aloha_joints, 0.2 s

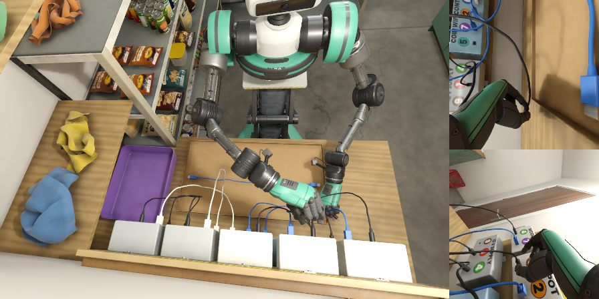R joints 74 9 -40 69 74 -48 -61, 672 82 381, 67 36 -65, -3 88 47, 16, tips 15 25 125, 15 69 125, 7 43 74, -10 40 66, -22 39 60. L joints 21 35 -31 100 5 -45 -12, 592 229 45, 53 44 -72, -72 68 -12, 0, tips 12 -35 124, 16 -57 126, 6 -44 66, -10 -42 58, -22 -41 53. Torso joints 296. Base. Camera 770 -41 1034, -40 -16 -90, -9 99 -14
[0.374, 0.616, -0.536, 1.753, 0.092, -0.789, -0.213, 0.00, 0.012, -0.035, 0.124, 0.016, -0.057, 0.126, 0.006, -0.044, 0.066, -0.010, -0.042, 0.058, -0.022, -0.041, 0.053, 1.288, 0.158, -0.695, 1.196, 1.293, -0.843, -1.061, 0.16, 0.015, 0.025, 0.125, 0.015, 0.069, 0.125, 0.007, 0.043, 0.074, -0.010, 0.040, 0.066, -0.022, 0.039, 0.060, 0.296, 0.000, 0.000, 0.000]

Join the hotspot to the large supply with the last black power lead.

[0.387, 0.743, -0.568, 1.762, 0.307, -0.658, -0.322, 0.00, 0.014, -0.045, 0.121, 0.018, -0.048, 0.123, 0.006, -0.045, 0.064, -0.010, -0.042, 0.056, -0.022, -0.041, 0.053, 1.289, 0.158, -0.696, 1.196, 1.293, -0.843, -1.061, 0.16, 0.016, 0.026, 0.125, 0.015, 0.069, 0.125, 0.007, 0.043, 0.073, -0.010, 0.040, 0.066, -0.021, 0.039, 0.059, 0.296, 0.000, 0.000, 0.000]
